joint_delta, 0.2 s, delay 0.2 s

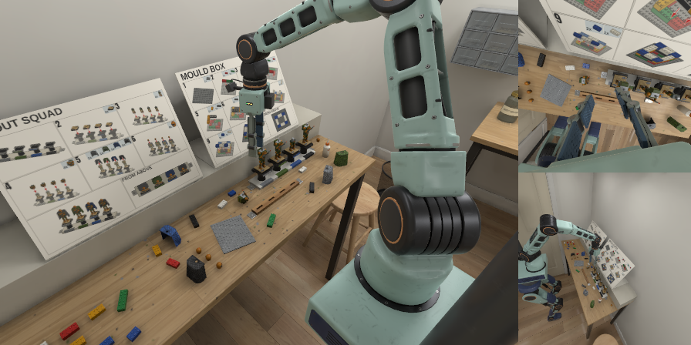R joints 38 34 42 94 -25 64 -22, 527 -71 176, -4 0 -100, 54 -84 -2, 50. Torso joints 386. Base. Camera -35 394 635, 60 -51 -61, -64 -77 1

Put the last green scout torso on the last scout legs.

R509513565581442440286500
